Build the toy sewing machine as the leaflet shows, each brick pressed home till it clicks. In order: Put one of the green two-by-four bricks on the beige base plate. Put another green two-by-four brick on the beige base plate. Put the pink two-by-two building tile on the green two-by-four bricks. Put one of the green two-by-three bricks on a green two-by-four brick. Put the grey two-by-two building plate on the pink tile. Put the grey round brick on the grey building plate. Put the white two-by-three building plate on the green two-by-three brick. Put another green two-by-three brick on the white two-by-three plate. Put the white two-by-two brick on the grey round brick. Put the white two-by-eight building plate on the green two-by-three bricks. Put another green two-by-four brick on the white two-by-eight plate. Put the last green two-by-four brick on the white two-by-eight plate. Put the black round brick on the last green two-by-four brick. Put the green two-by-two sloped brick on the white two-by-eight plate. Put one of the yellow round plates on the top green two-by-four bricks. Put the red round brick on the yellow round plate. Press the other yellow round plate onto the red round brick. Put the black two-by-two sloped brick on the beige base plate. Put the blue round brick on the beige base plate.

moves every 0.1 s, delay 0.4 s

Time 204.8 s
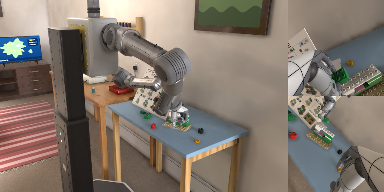C518 R548643558499600500562500578024t515523622i517579623m507547580r489544571e527545466 L550640634499600500443499418014t516471622i519430623m507452568r489453560e466607667

Lt502478493
Lt502477492
Lt502477492
L498501501t502478493
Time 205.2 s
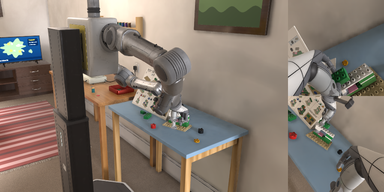C518 R548643558499600500562500578024t515523622i517579623m507547580r489544571e527545466 L553646632500600500443500418014t516471622i519430623m507452568r489453560e469605667

L496502500500499500500t502478493
L494503499t502478493
L494504499500499500500t502477492
L496504500t502477492
Lt502478493
